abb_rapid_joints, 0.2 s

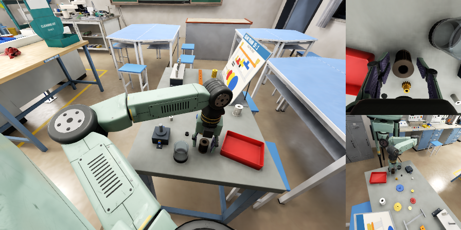R joints -85 101 78 127 74 93 -64, 576 122 33, 0 0 -100, -34 94 0, 60. Torso joints 558. Base. Camera 226 45 495, 63 40 -67, 54 -84 0
MoveAbsJ [-84.7,100.7,78.0,127.2,74.3,92.6,-63.8], vmax, fine, tool0;
g_MoveTo 60.3;
Set_torso [558.2];
Set_base [0.0,0.0,0.0];

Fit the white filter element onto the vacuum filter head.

MoveAbsJ [-84.7,101.5,76.7,126.7,73.0,93.3,-63.6], vmax, fine, tool0;
Set_base [-0.1,0.0,0.0];
